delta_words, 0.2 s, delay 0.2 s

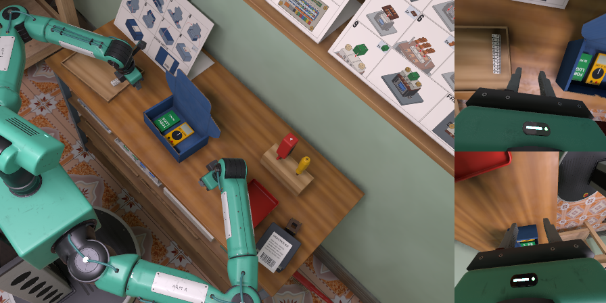R 116 1316 539, -23 94 26, -76 0 -65, 56. L -167 1340 913, 17 97 15, 67 0 -74, 37. Base. Camera 1446, 12 89 43, 99 -13 0

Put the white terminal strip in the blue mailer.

R left 1 tipaway 0 L left 58 down 24 away 72 ccw 3
